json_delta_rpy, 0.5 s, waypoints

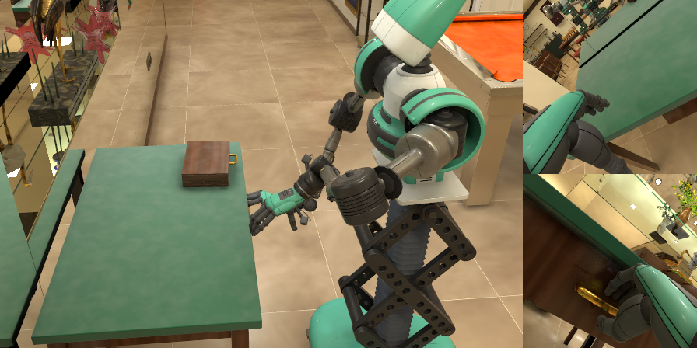R 447 -249 698, 83 1 -56, 56 0 83, 35, tips 15 24 124, 21 72 125, 3 76 126, -12 69 122, -27 71 110. L 392 88 901, 13 1 -99, -99 -8 -13, 96, tips 15 12 123, 21 -105 124, 4 -106 126, -13 -106 121, -28 -104 102. Base. Camera 532 1254 1806, -8 -84 -53, -100 9 0

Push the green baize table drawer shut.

{"right": {"position": {"x": -25.7, "y": -1.6, "z": 13.8}, "rotation": {"roll": 0.0, "pitch": -0.1, "yaw": -0.2}, "grip": 0.38, "thumb": {"thumb_x": 0.0, "thumb_y": -3.9, "thumb_z": 0.3}, "index": {"index_x": 0.0, "index_y": -0.4, "index_z": 0.7}, "middle": {"middle_x": 0.6, "middle_y": -3.5, "middle_z": -0.7}, "ring": {"ring_x": 0.0, "ring_y": 4.5, "ring_z": 0.0}, "little": {"little_x": 0.1, "little_y": 4.2, "little_z": 0.0}}, "left": {"position": {"x": -0.1, "y": 0.0, "z": 0.3}, "thumb": {"thumb_x": 0.0, "thumb_y": 0.1, "thumb_z": 0.5}, "index": {"index_x": -0.1, "index_y": -0.2, "index_z": 0.1}, "middle": {"middle_x": 0.1, "middle_y": -0.2, "middle_z": 0.0}, "ring": {"ring_x": 0.1, "ring_y": -0.2, "ring_z": -0.1}, "little": {"little_x": 0.3, "little_y": 0.1, "little_z": 0.2}}, "base": {"forward": 0.2, "left": 0.2, "turn_left": 0.0}}
